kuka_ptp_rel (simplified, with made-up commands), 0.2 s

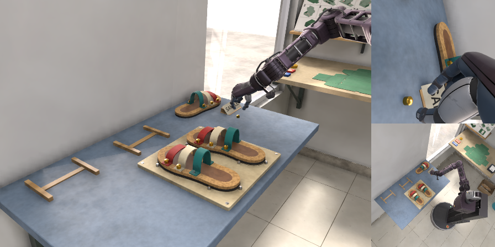R joints 93 78 -127 110 24 -49 62, 452 -411 43, 1 -38 -93, 100 0 2, 12, tips 13 22 105, 13 57 105, 6 37 62, -8 34 55, -18 33 50. Torso joints 718. Base. Camera 521 714 513, 10 -89 -44, -99 -12 2

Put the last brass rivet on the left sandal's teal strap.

PTP_REL {A1 -0.48, A2 0.14, A3 -0.10, A4 -0.34, A5 -0.62, A6 0.56, A7 0.40}
GRIP(12.7)
